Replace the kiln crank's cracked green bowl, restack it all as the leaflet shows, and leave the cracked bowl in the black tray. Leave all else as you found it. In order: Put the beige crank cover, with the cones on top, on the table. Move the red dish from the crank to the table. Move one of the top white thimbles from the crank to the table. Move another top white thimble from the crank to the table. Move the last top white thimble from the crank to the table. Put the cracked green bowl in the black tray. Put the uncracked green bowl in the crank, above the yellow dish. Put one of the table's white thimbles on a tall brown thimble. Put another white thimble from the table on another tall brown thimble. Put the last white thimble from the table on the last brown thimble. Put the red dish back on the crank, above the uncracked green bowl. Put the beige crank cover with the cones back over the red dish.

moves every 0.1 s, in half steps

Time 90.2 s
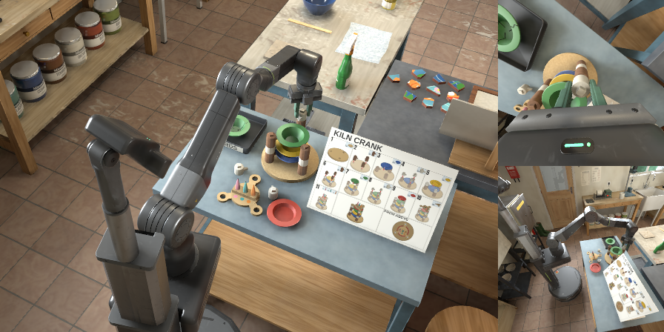C548 R561839616500600500598500520033e502749551

R499508498
hold
R496500498
hold
hold
R499498498500500500515
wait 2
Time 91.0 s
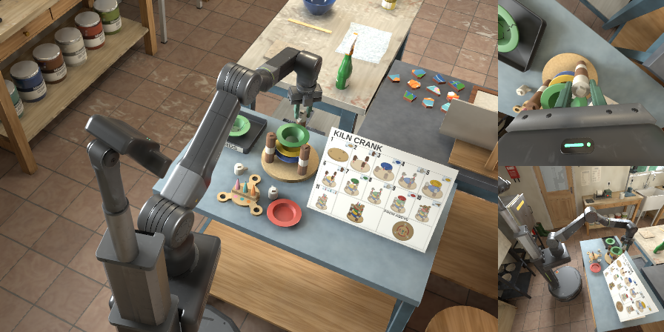C548 R561841616500600500598500520033e503750551

hold
hold
hold
R497494500
R497476500
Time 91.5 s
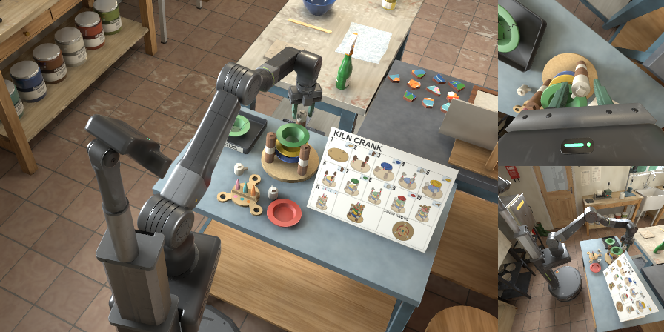C548 R561840616500600500598500520048e503750551

R498454497
R495444491502498499500
R493448485
R483472465500494500500
R471498441500490500500
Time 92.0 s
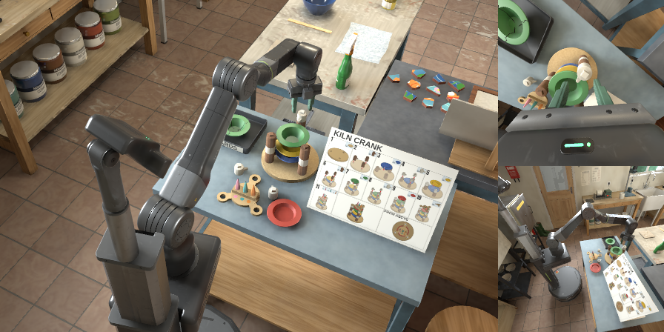C548 R560829612500600500597500523048e500742546

R465516420500488500500
R461524409500488500500
R458528405500486500500
R455526405498486501500
R457528404498486501500
